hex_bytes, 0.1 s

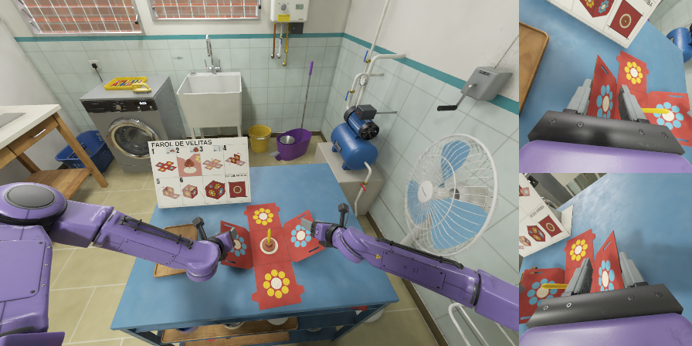R 190 636 423, -33 61 72, 93 34 14, 50. L -117 638 377, 13 66 74, 93 -34 14, 50. Base. Camera 1518, 0 67 74, 100 0 0

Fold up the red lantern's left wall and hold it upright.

8067E97FB80080080077E8178717EB7F27D77FD785800800800
